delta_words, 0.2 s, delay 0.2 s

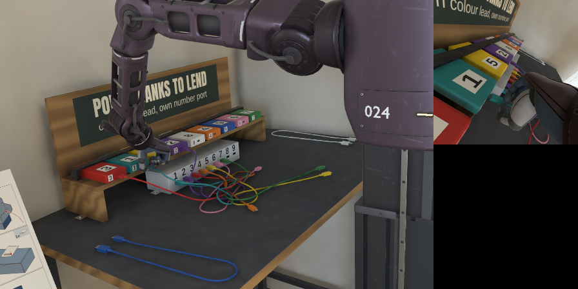R -202 386 1123, -18 96 21, 61 -5 79, 0, tips 14 29 91, 16 47 93, 6 37 62, -8 34 55, -18 33 50. Base. Camera 1322, -2 29 96, 100 9 0

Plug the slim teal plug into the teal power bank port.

R left 1 close 1t501506496i501493495m500500497r500500497l501500498
